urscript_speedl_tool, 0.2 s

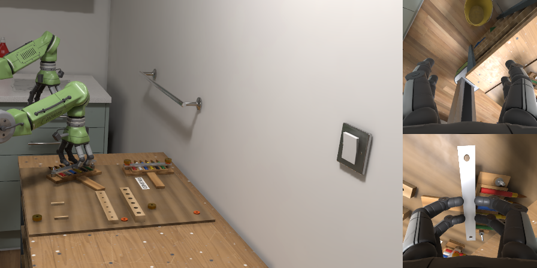R -375 638 1686, 0 100 -1, -82 1 58, 16, tips 19 -17 130, 18 15 130, -18 16 130, -18 -17 130. L -567 523 2033, 0 100 0, 90 0 -44, 126, tips 18 74 147, 18 -74 147, -18 -74 147, -18 74 147. Base. Camera 701, 3 27 96, 100 -9 0

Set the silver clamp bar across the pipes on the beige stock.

speedl(in_tool([-0.109, 0.087, -0.012, 0.01, 0.02, 0.55]), a=5) # right
rq_move(252) # right
set_thumb([0.000, 0.000, 0.000]) # right
set_index([0.000, 0.000, 0.000]) # right
set_middle([0.000, 0.000, 0.000]) # right
set_ring([0.000, 0.000, 0.000]) # right
speedl(in_tool([0.000, 0.000, 0.000, 0.00, 0.00, 0.00]), a=5) # left
rq_move(0) # left
set_thumb([0.000, 0.000, 0.000]) # left
set_index([0.000, 0.000, 0.000]) # left
set_middle([0.000, 0.000, 0.000]) # left
set_ring([0.000, 0.000, 0.000]) # left
set_base([0.000, 0.000, 0.00])
